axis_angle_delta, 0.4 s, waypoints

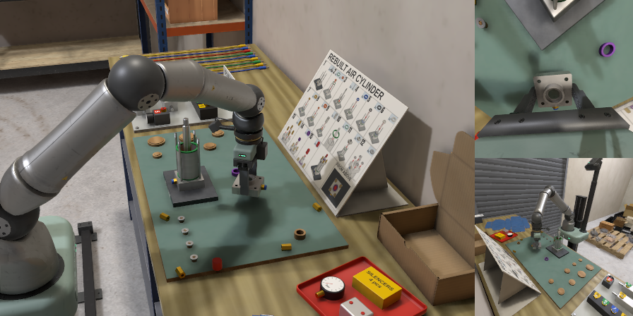R 580 140 929, 0 -1 -100, 51 86 0, 67. Base. Camera 244 -1004 1667, 23 84 -49, 96 -26 -1

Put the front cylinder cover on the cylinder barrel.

position: -2.5 1.9 14.1; rotation: 0.00 0.01 -1.00 27.1; gripper: 5.7
